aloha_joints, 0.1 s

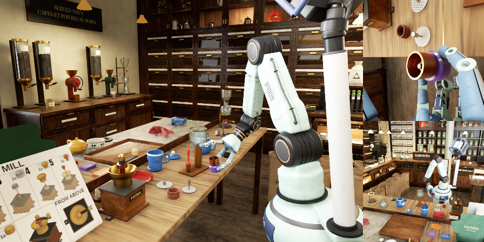R joints 70 17 139 71 59 23, 246 -219 115, 64 33 -69, -62 -31 -72, 104, tips 0 -105 132, 34 17 153, -33 17 153. Torso joints 240. Base. Camera 253 912 536, 12 -97 -20, -99 -12 0
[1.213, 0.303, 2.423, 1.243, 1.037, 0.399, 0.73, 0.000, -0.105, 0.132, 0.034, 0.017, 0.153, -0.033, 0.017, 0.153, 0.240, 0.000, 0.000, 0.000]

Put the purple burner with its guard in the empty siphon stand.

[1.261, 0.311, 2.399, 1.212, 1.045, 0.416, 0.62, 0.000, -0.105, 0.132, 0.022, 0.014, 0.152, -0.020, 0.014, 0.151, 0.240, 0.000, 0.000, 0.000]
